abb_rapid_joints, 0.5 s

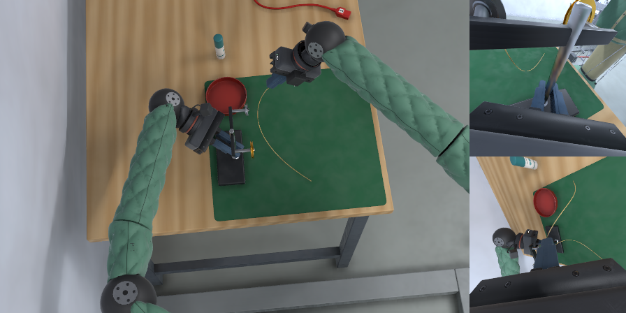R joints 92 -7 -79 41 106 -74 45, 972 326 199, -2 56 -83, 0 -83 -56, 0. L joints 85 51 -96 62 152 -99 73, 856 422 64, -41 -79 -45, -89 46 0, 12. Torso joints 545. Camera 208 339 1688, 36 5 -93, -2 -100 -6
T_ROB_R: MoveAbsJ [91.6,-7.4,-78.5,40.8,106.1,-73.6,45.2], vmax, fine, tool0;
T_ROB_R: g_MoveTo 0.0;
T_ROB_L: MoveAbsJ [85.3,50.9,-96.2,61.8,151.7,-99.2,73.1], vmax, fine, tool0;
T_ROB_L: g_MoveTo 11.6;
Set_torso [545.4];

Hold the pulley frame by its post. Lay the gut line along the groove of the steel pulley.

T_ROB_R: MoveAbsJ [91.1,-9.4,-77.7,44.2,104.3,-71.7,48.6], vmax, fine, tool0;
T_ROB_R: g_MoveTo 1.2;
T_ROB_L: MoveAbsJ [85.3,50.8,-96.2,61.7,151.7,-99.3,73.2], vmax, fine, tool0;
T_ROB_L: g_MoveTo 0.0;
